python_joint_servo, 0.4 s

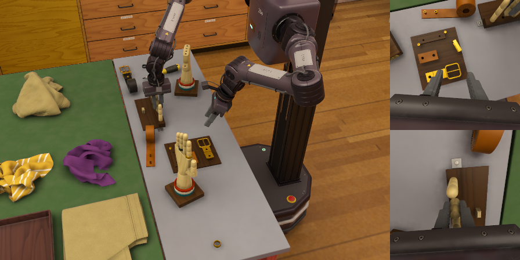R joints 97 1 -126 67 -58 20 69, 546 -15 71, -1 0 -100, 100 1 -1, 18. L joints 103 74 -119 139 -56 -27 -52, 392 207 144, 41 -14 -90, -33 -95 0, 46. Torso joints 738. Camera 808 1482 1295, -20 -71 -67, -96 27 1
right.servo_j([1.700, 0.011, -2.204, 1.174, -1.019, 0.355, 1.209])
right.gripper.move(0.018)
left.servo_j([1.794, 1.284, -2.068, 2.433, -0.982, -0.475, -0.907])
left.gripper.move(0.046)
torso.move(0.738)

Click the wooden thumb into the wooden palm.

right.servo_j([1.846, 0.143, -2.094, 1.392, -1.137, 0.352, 1.307])
right.gripper.move(0.001)
left.servo_j([1.794, 1.284, -2.068, 2.434, -0.983, -0.476, -0.905])
